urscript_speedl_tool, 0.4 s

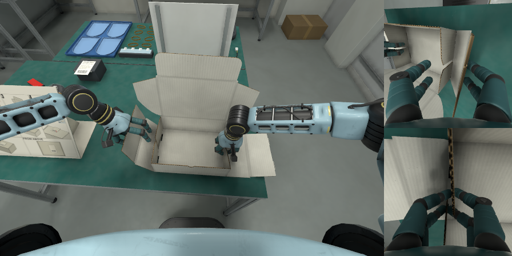R 138 613 298, 0 100 7, -100 0 0, 0, tips 18 1 126, 19 15 131, -19 4 127, -19 -10 130. L -187 512 292, 45 89 0, -89 45 -3, 62, tips 19 39 131, 19 -39 131, -19 -39 131, -19 39 131. Base. Head 0 57. Camera 659, 0 84 54, 100 0 0

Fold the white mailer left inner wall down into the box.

speedl(in_tool([0.000, -0.001, 0.001, 0.00, 0.00, 0.00]), a=5) # right
rq_move(255) # right
set_thumb([0.000, 0.000, 0.000]) # right
set_index([0.000, 0.000, 0.000]) # right
set_middle([0.000, 0.000, 0.000]) # right
set_ring([0.000, 0.000, 0.000]) # right
speedl(in_tool([-0.009, -0.155, 0.046, -0.30, 0.04, 0.06]), a=5) # left
rq_move(121) # left
set_thumb([0.000, 0.000, 0.000]) # left
set_index([0.000, 0.000, 0.000]) # left
set_middle([0.000, 0.000, 0.000]) # left
set_ring([0.000, 0.000, 0.000]) # left
set_base([0.000, 0.000, 0.000])
set_head([0.00, 0.00])
